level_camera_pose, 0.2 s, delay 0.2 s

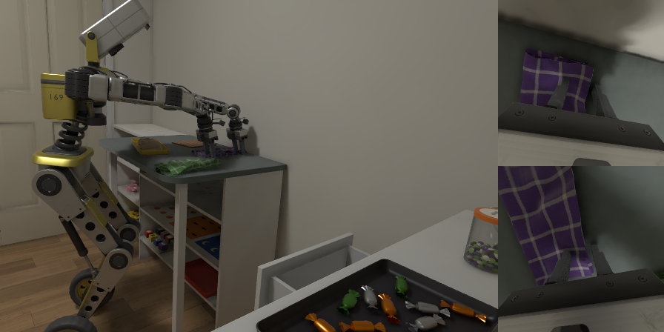R -160 325 1580, 20 97 17, 64 0 -76, 39. L -25 325 1702, 20 97 17, 65 0 -76, 44. Base. Camera 1142, 2 23 97, 100 -7 0
R460581645520597517564500424039 L494581676520597517565500424044 B500500500

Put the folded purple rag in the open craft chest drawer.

R460582645520597517565500424039 L494582676520597517564500423044
